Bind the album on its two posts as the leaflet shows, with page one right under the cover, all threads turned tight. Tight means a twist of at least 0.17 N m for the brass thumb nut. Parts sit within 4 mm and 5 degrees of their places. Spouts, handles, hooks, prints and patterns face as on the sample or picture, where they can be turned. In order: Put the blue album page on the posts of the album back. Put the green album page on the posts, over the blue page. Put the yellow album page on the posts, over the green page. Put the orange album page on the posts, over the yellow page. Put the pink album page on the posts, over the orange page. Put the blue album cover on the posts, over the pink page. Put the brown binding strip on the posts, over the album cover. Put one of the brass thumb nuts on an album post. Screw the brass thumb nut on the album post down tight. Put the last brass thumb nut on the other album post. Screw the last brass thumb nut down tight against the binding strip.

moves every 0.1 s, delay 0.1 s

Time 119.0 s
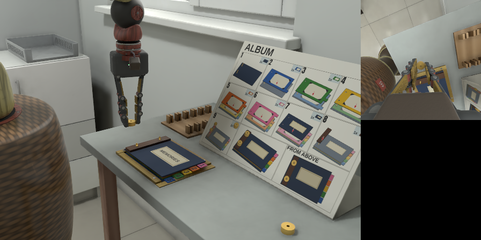C521 R473593499498600500592502539022e437433463

R532498486500486498500
R522505489500489499500
R513508493500493499500
R505506497
R500501499500499499500
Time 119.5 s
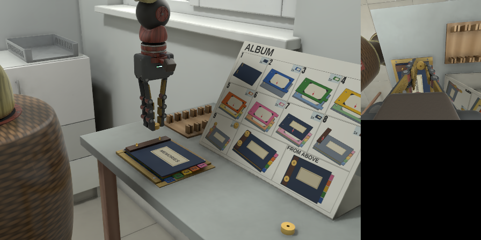C521 R486595494500600500583500556022e443436462

R499499499
hold
hold
hold
hold
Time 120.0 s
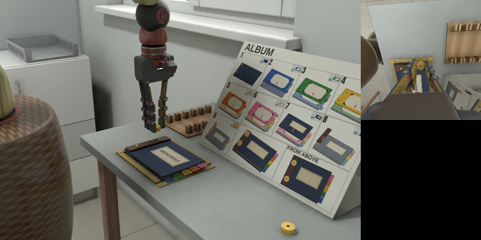C521 R486595494501600500582500557022e443436462

hold
hold
R503501494
R506503489
R506504489501501500500
R504503492
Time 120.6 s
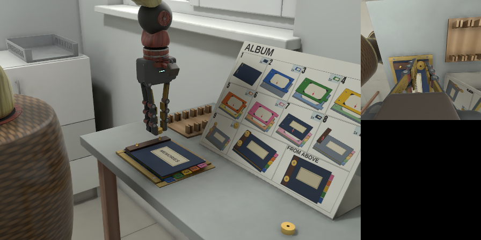C521 R488597491500600501583499556022e445437461

R502502495500500500500
R500502498
R500503500
R499504500
R499504499
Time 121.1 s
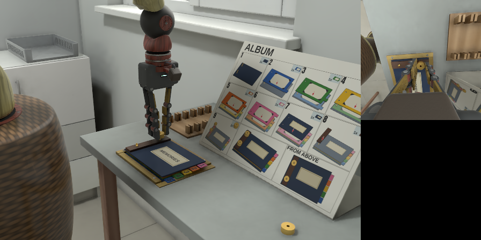C521 R488599490500600500583500556022e447438462

R499503499
R500501499
hold
hold
R500501499500523500500
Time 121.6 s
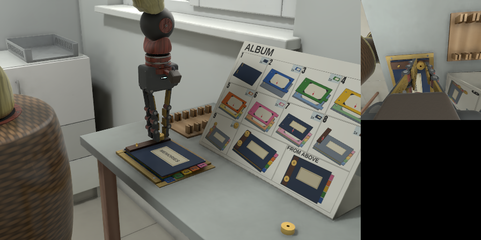C521 R488600490500600500583500556022e447439462

R500501499500546500500
R500501499500557500500
R500501499500558500500
R500501499500558500500
R500501499500558500500
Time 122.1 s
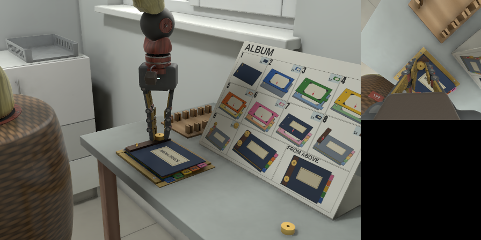C521 R488600490500600500595500467022e447439462

R500501499500558500500
R500501499500558500500
R500501499500558500500
R500501499500558500500
R500501499500558499500
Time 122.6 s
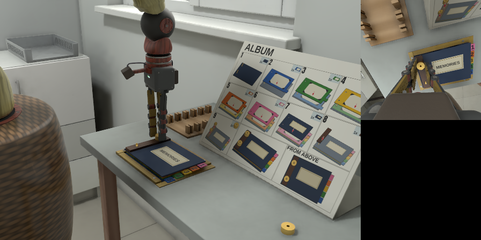C521 R488600490500600500520500402022e448439462

R500501499500557499500
R500501499500557500500
R500501499500558500500
R500501499500558500500
R500501499500558499500
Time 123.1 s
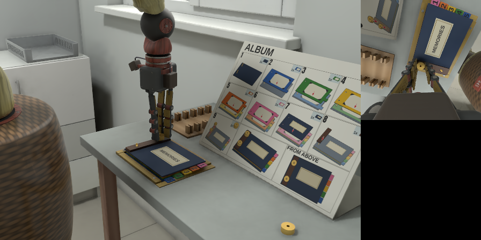C521 R488600490500600500427500432022e448439462

R500501500500558499500
R500501500500558500500
R500501499500558500500
R500501499500558500512
R500501499500558500500
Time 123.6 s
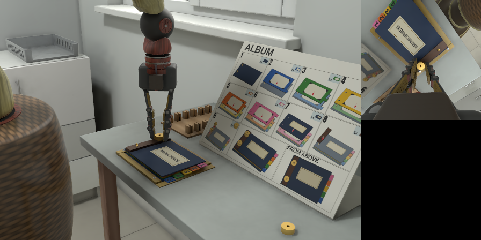C521 R488600490500600500404500528022e448439462

R500501499500554500500
R500501499500535500500
R500499499500514500500
hold
hold
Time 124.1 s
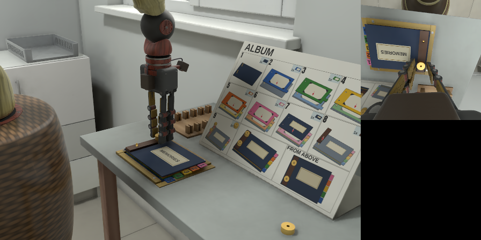C521 R488601490500600500431500572034e448439462

hold
hold
R500498499500478500500
R500498500500456500500
R500498500500446500500
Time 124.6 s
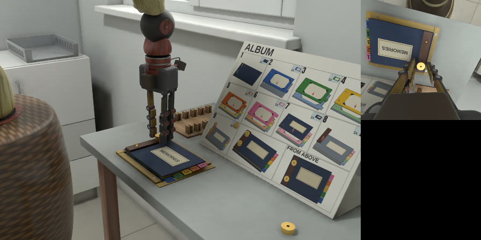C521 R488600490500600500412500548034e448439463

R500498499500446500500
R500498499501446500500
R499498499501446500500
R499498499500446500500
R499498499500446500500
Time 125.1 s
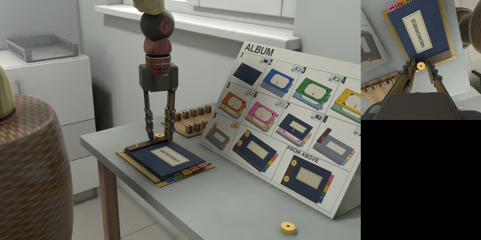C521 R488600490500600500411500454034e448439462

R500499500500446500500
R500499499500445500500e500503499
R500499499501445500500
R499498499501446500500
R500498499500446500500
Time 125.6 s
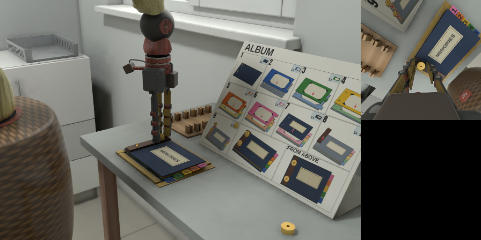C521 R488600490500600501488501401034e447439462

R499499499500446500500
R499499499500446500500
R500498499500446500500
R500499499500445500500
R500499499501445500500
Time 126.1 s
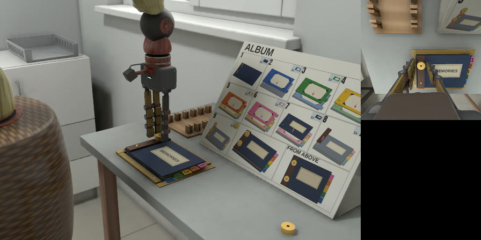C521 R488600490500600500576500435034e447439462

R499499499501446500500
R499498499500446499500
R499498499500446499500
R500499499500445500500
R500499499500446500500
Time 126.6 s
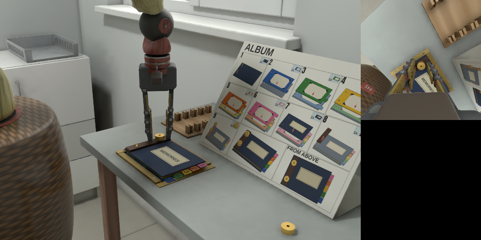C521 R488600490500600500596500527034e447439462

R500499499500446500500
R500498499500446500500
R500498499500446500500
R500498499501446500500
R499499499501445500466
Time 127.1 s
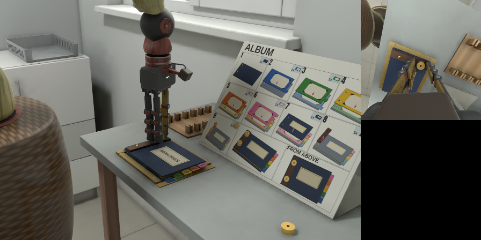C521 R488600490500600500532500595034e447439462

R500499499500445500500
R500499499500449500500
R500498499500468500500
R499498499500488500500
hold
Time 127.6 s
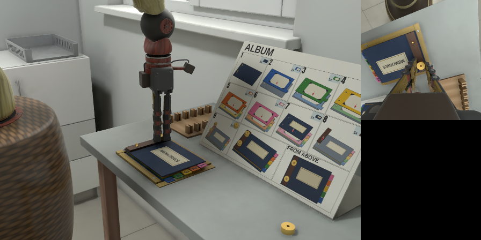C521 R488600490500600500464500593023e447439462

R500498499
hold
hold
hold
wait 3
R500498499501521500500
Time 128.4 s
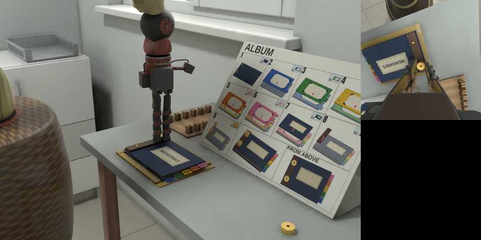C521 R488600490500600500465500594022e447439462

R500499499500543500500
R500499499500553500500
R499500499500554500500
R499500499500554500500
R499500499500554500500
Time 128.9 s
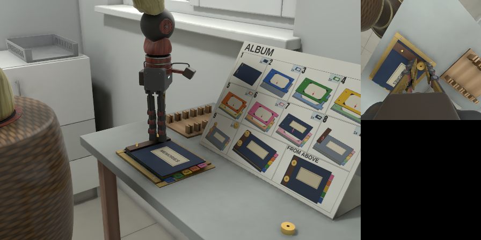C521 R488600490500600501541499591022e447439462

R499500499500554500500
R499500499500554500500
R499500499500554500500
R499500499500555500500
R499500499500555500500
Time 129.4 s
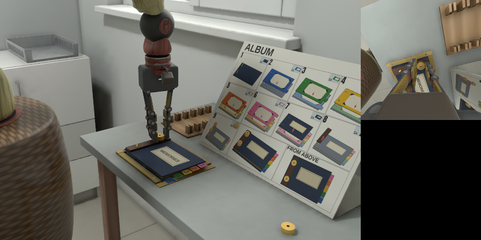C521 R488600490501600501598499517022e447439462

R499500499500554501500
R498500500500554501500
R498500500500554500500
R499500499500554500500
R499499499500554501500
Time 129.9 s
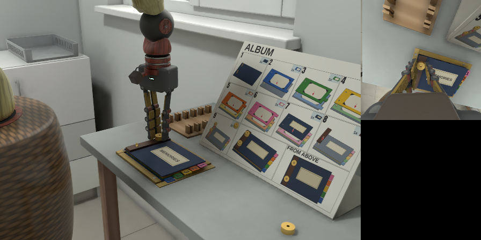C521 R488600490501600500569500428022e447439462

R499499499500554501500
R499499500500554500500
R499499500500555500500
R499499500500555500500
R499499500500554500500
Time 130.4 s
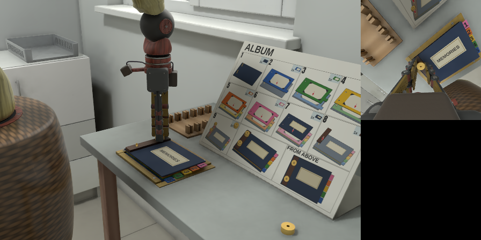C521 R488600490500600500479500402022e448439462

R499499500500554500500
R499499500500554500500
R499499500500554500500
R500499500500554500500
R500500500500555500500
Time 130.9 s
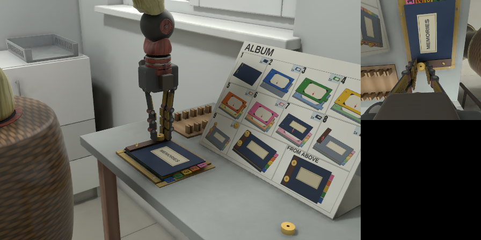C521 R488601490500600500407500462022e448439462

R500500500500555500500
R500500500500554500512
R500500500500554500500
R500500500500551500500
R500500499500533500500
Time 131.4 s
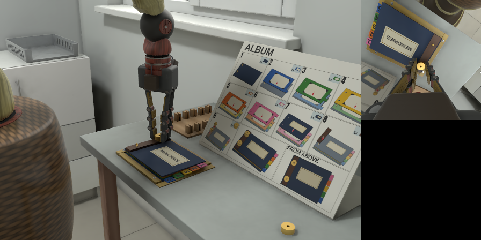C521 R488601490500600500417500556023e448439462

R500499499
hold
hold
hold
hold
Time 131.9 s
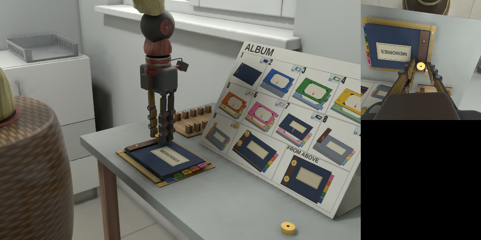C521 R488601490500600500430500571034e448439462

R500498499500478500500
R500497499500457500500
R500497499500447500500
R499497499500446500500
R499498500501446500500
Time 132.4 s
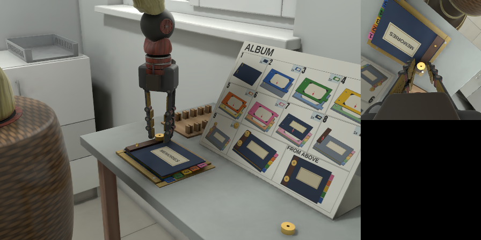C521 R488600490500600500401500510034e448439462

R500498500501446500500
R500499499500446500500
R500498499500445500500
R499498499500445500500
R500498499501446500500
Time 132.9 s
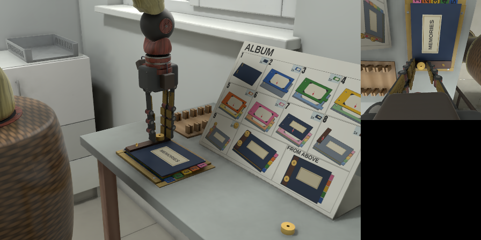C521 R488600490500600500436500423034e447439462

R499499499500446500500
R500499499500446500500
R499499499500446500500
R500499499501446500500
R499498499500446500500
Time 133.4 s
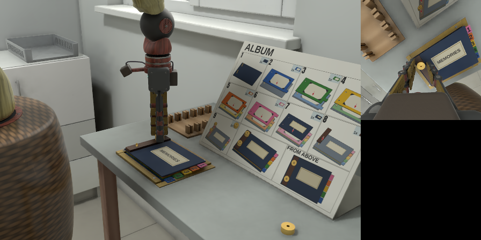C521 R488600490500600501528501404034e447439462

R499498499500446500500
R499498499500445500500
R500499499501446500500
R500499499500446500500
R500499499500446500500
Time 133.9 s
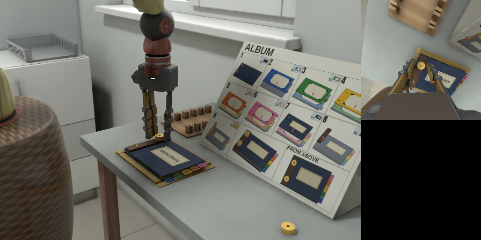C521 R488600490500600500595500469034e447439462

R500499499500445500500
R500498499501446500500
R499498499501446499500
R499498498500446499500
R500499498500446500500
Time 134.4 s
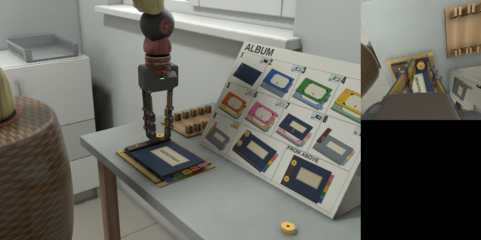C521 R488600490501600500579499562034e447439462

R500499499500446500500
R500499500500446500500
R500498499500445500466
R500498499500446500500
R500499499501449500500
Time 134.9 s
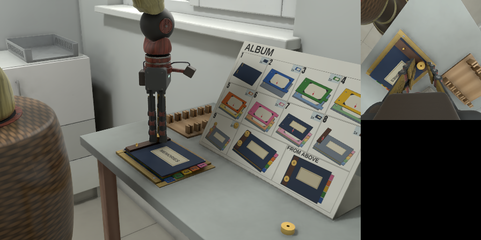C521 R488600490500600500493500600034e447439462

R499499499501467500500
hold
R500498499
hold
hold
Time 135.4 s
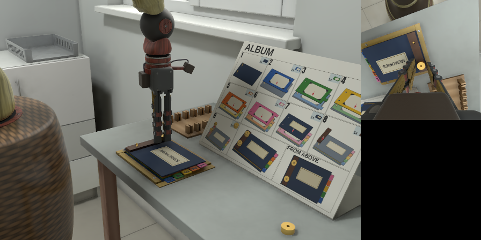C521 R488600490500600501464499593032e447439462

hold
hold
hold
R499499499500521500500
R499500499500543500500
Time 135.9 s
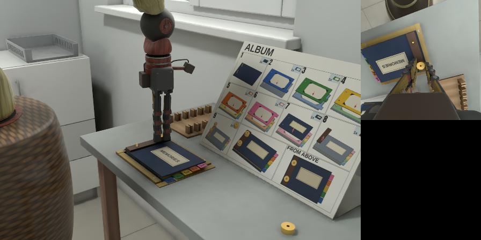C521 R488600490500600501474499597022e447439462

R499500499500554500500
R499501499500555500500
R499501499500555500500
R499501499500554500500
R499501500500554501500
